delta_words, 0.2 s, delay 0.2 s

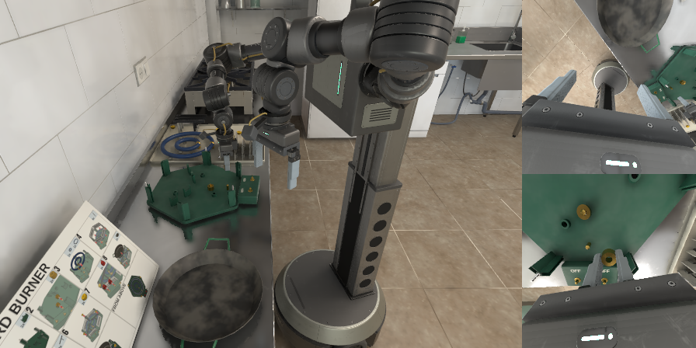R -144 680 1112, 0 100 0, -16 0 99, 24. L 27 407 635, 0 100 0, -62 0 78, 110. Base. Camera 790, -1 54 84, 100 1 0

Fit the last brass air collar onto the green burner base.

R right 2 down 17 near 46 ccw 4 close 24 L away 1 B500500500
